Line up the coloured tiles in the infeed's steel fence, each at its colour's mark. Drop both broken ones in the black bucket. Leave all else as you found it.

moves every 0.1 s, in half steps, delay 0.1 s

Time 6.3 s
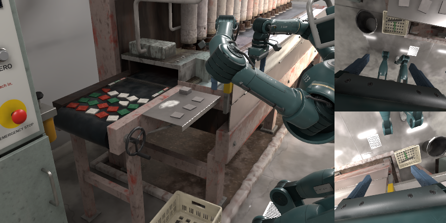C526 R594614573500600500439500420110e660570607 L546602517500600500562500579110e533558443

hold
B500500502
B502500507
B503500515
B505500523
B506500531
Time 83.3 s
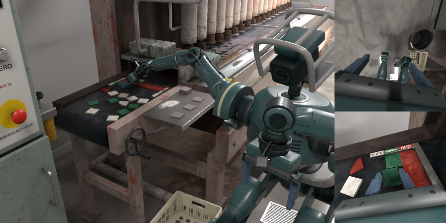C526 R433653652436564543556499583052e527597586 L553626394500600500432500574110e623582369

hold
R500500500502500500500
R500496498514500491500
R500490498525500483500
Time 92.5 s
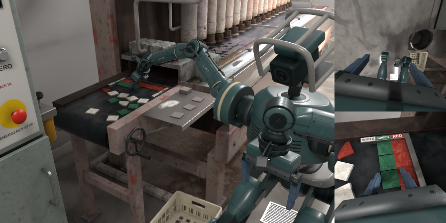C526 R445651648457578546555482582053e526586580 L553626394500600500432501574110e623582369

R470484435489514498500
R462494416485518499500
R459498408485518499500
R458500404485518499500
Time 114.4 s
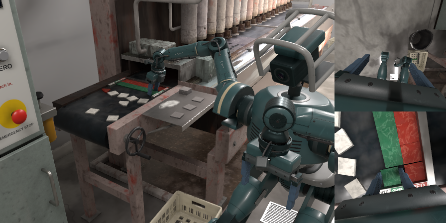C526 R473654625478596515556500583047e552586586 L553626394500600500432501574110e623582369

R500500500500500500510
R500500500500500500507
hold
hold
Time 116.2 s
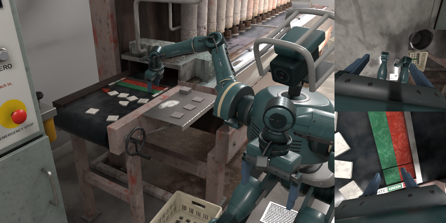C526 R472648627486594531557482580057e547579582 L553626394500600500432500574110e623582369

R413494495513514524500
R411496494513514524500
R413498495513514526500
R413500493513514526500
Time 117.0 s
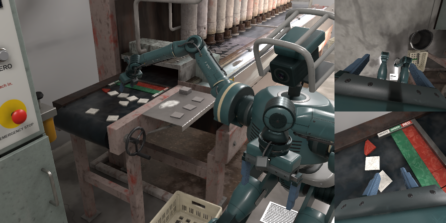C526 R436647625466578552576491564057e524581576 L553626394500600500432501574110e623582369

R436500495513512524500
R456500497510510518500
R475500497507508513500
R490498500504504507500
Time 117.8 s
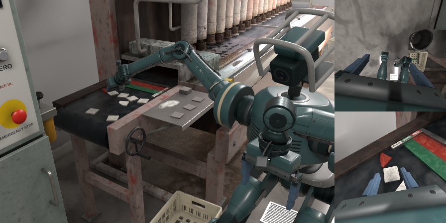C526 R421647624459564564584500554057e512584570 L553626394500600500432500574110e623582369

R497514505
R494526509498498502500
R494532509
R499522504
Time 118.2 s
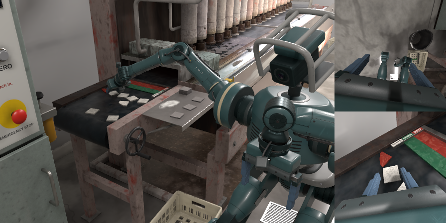C526 R421651625458564564584501555057e511586571 L553626394500600500432501574110e623582369

R500514500
hold
hold
R500502500500500500485
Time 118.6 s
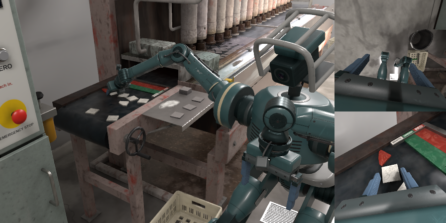C526 R420653625457564564584501555057e510588571 L553626394500600500432500574110e623582369

hold
hold
hold
hold
hold
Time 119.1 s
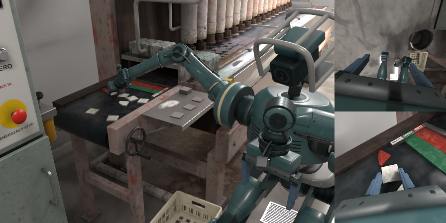C526 R421653625457564564584501555046e510588571 L553626394500600500432500574110e623582369

R500488500
R501474504
R502466522500490500500
R506474538500478500500
R506482550500470500500
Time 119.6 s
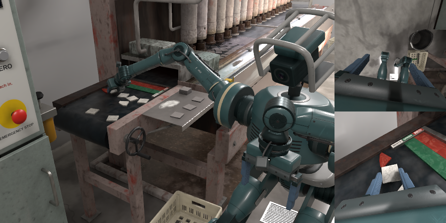C526 R421649627456564563582501557046e512586572 L553626394500600500432500574110e623582369

R507488554500468500500
R507498556502466500500
R508504551502468500500
R506504538502474500500
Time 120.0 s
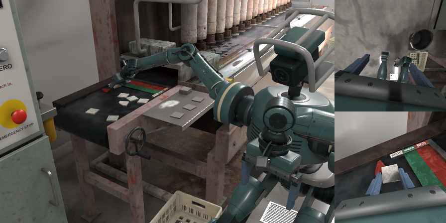C526 R422646637443564551567501574046e520592580 L553626394500600500432500574110e623582369

R502502522502482500500
R500502510
R501502504500496498500
R500500502
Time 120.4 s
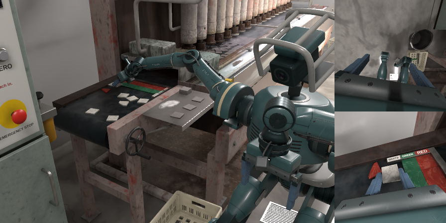C526 R423647643436564544557500582046e524599585 L553626394500600500432500574110e623582369

hold
hold
R490510510
R479520519
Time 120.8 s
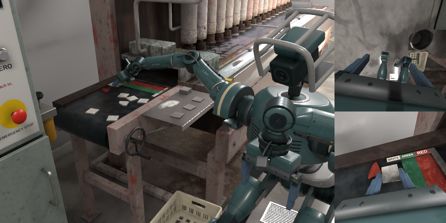C526 R423647643436564543556500583046e524600585 L553626394500600500432500574110e623582369

R481528516
R489522508
R493510506
R493504507500500500510
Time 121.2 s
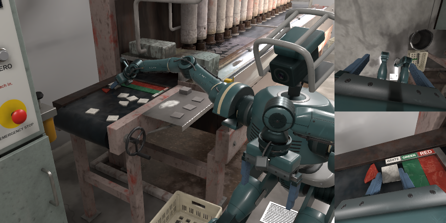C526 R420652646436564543556500583046e519606585 L553626394500600500432500574110e623582369

R495502505498500500507
hold
hold
R498498498504500499500
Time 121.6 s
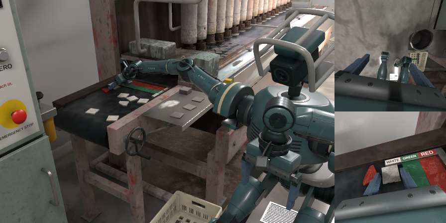C526 R419652647436564542556501583053e517609584 L553626394500600500432500574110e623582369

R492494500514500491500
R489492504525500483500
R502494518523500485500
R517498531514500491500
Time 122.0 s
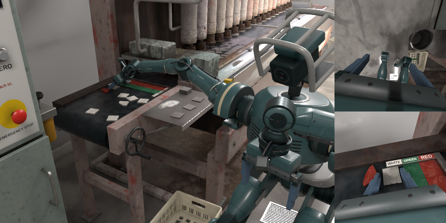C526 R417651647440564548556490582053e514607582 L553626394500600500432500574110e623582369

R518496527
hold
hold
hold
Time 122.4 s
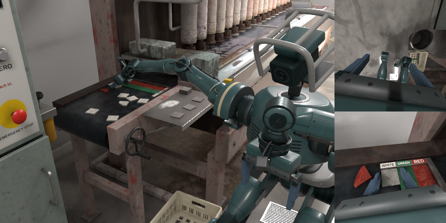C526 R420651652443563552555483582054e514608582 L553626394500600500432500574110e623582369

R497486496
R493474485500500500503
R487474458498498498500
R484484430493494497500
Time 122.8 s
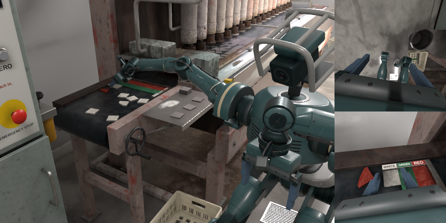C526 R419647650443563552555483582057e514606582 L553626394500600500432501574110e623582369

R482492412491494496500e517460494
R483496406491494498500e513464495
R482502402493492497500
R482502402493492497500
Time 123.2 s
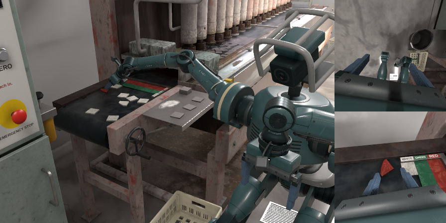C526 R415646631442567546551486585057e517598581 L553626394500600500432501574110e623582369

R482502402491492496500
R482504402491492496500
R482504404491492496500
R482504402491492498500
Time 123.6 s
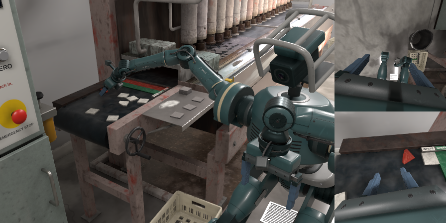C526 R411646611442571539546489588057e517592578 L553626394500600500432501574110e623582369

R482504402491492498500
R482504402491492498500
R482504402491492496500
R483504406493492495500
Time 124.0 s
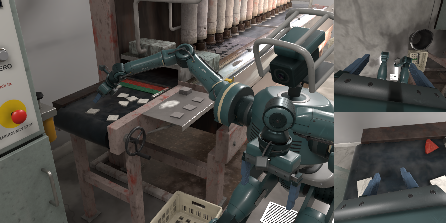C526 R408647590441574532541494591057e514590575 L553626394500600500432501574110e623582369

R485504417493492495500e482512493
R488504433491492498500
R491502455491492498500
R495502475491494498500
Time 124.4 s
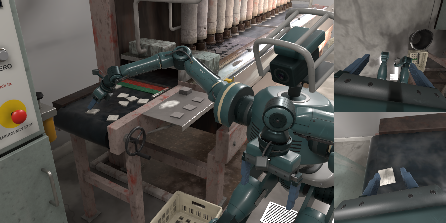C526 R405648574442577524536498593057e510592574 L553625394500600500432501574110e623582369

R498500488493496497500
hold
R500500498
hold
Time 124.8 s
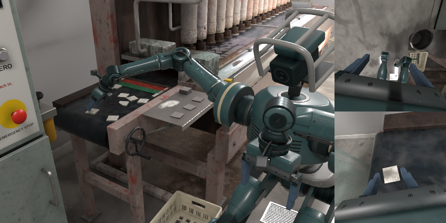C526 R404648572442579520533501594057e510593574 L553626394500600500432500574110e623582369

hold
R493512506502500500500
R486522509
R487528507
R494524501500500502500
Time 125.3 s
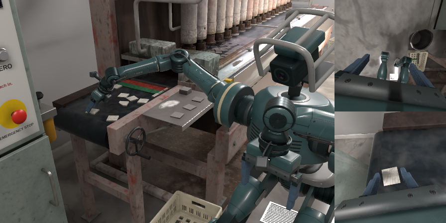C526 R403651573443579521534500594057e508595573 L553626394500600500432500574110e623582369

R500514500
hold
hold
R500502500502500498485
hold
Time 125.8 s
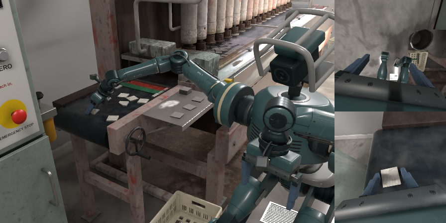C526 R402653573442578521534500594057e507596573 L553626394500600500432500574110e623582369

R500502500500500500500
hold
hold
hold
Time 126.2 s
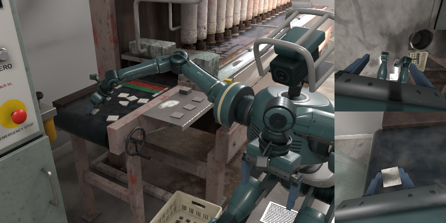C526 R402653573442579521534500594046e507596573 L553626394500600500432500574110e623582369

R500488502
R501476506
R513468532500504500500
R525472560500508500500
R533480583500508500500
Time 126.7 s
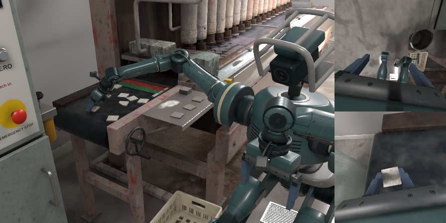C526 R403649575442579522535499594046e509595574 L553626394500600500432500574110e623582369

R537490592500508500500
R538496596500510500500
R538498596500510500500
R539500598500508498500
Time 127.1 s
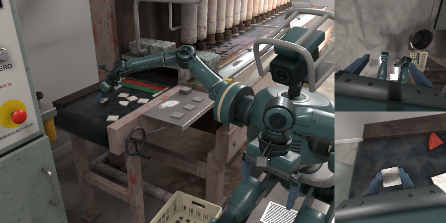C526 R411647594443579525540500592046e516592578 L553626394500600500432500574110e623582369

R540500598500508498500
R540502596500508500500
R538500596500508500500
R538502596500510500500
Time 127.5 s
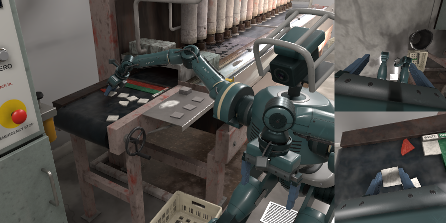C526 R419647614445579528545500589046e522593582 L553626394500600500432500574110e623582369

R537504592500510500500
R533502581502508500500
R525500564500508500500
R517500542500508500500
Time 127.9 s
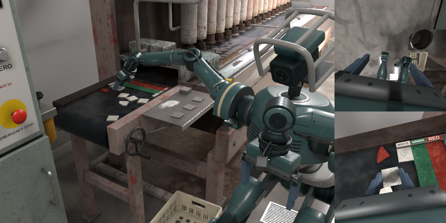C526 R426647633447579531551500586046e524598585 L553626394500600500432500574110e623582369

R511500522500508500500
R504500511502506500500
R501500506502504500500
hold
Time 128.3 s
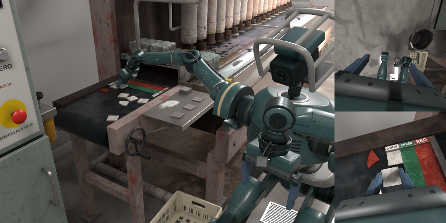C526 R429647639449579534555500583046e523599585 L553626394500600500432500574110e623582369

hold
hold
R497512505498500500500
R494524509498500502500
R492530510
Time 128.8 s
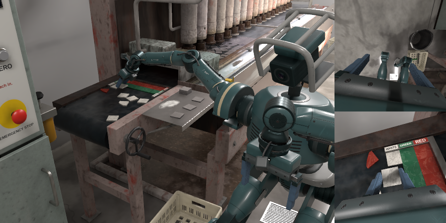C526 R429648640449579534556500583046e523600585 L553626394500600500432500574110e623582369

R493522506
R491512506
R489504506500500500510
R491502506500500500507
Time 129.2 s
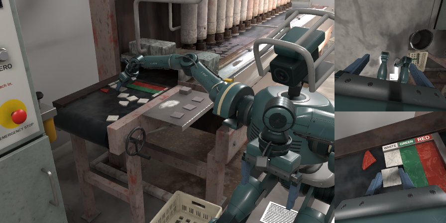C526 R427653641448579534556501583046e520603585 L553626394500600500432500574110e623582369

hold
hold
R500500500502500498500
R499496496514500491500
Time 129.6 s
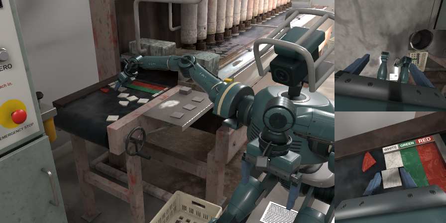C526 R426653642448579534556501583053e519605584 L553626394500600500432500574110e623582369

R501492496525500485500
R511492512522500485500
R520494529513500491500
R517498525505500495500
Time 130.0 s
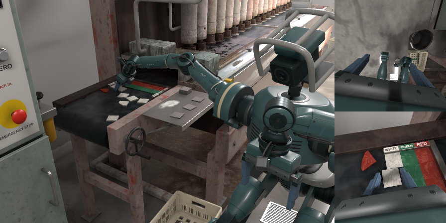C526 R427652642455578544555486582053e517601582 L553626394500600500432500574110e623582369

hold
hold
hold
R495486497
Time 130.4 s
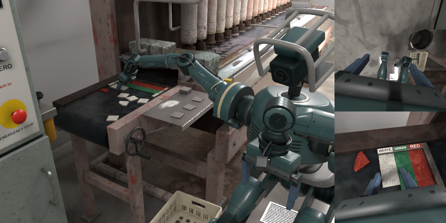C526 R429652645457578545555483582054e517601582 L553626394500600500432500574110e623582369

R493474485500498500503e504494501
R504474458493492497500
R515484432486484493500
R522492416482480489500
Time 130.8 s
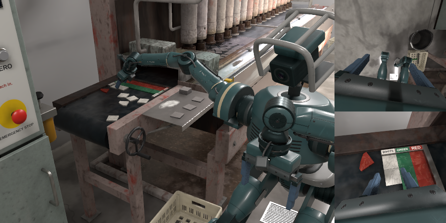C526 R428648642456579543553484583057e519599583 L553625394500600500432501574110e623582369

R522502410480478490500
R522506420478476490500
R519506433477476488500
R511506455482480491500
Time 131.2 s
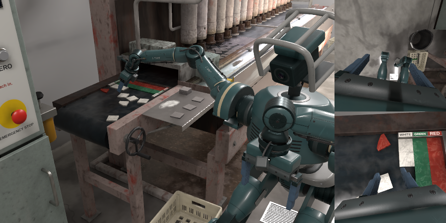C526 R433647624457586526539492592057e528594585 L553626394500600500432501574110e623582369

R507504472487488495500
R503502487493494497500
hold
R500502500498498498500
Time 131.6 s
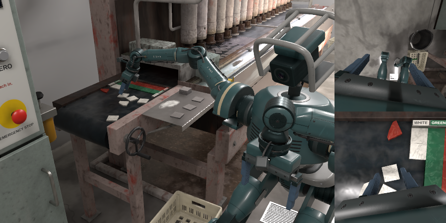C526 R435648618459590513529500596057e529595586 L553626394500600500432501574110e623582369

hold
R500500500500500500500
hold
hold
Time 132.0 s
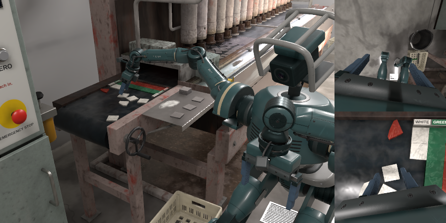C526 R435648618459590512528500596057e528596586 L553626394500600500432501574110e623582369

R492512502
R484524503
R486530501
R494524501
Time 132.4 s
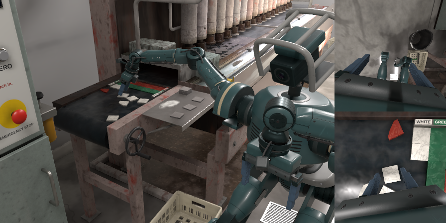C526 R433650618459590512528500596057e527597586 L553626394500600500432500574110e623582369

R500514500500500502500
hold
hold
R500502500500500500485
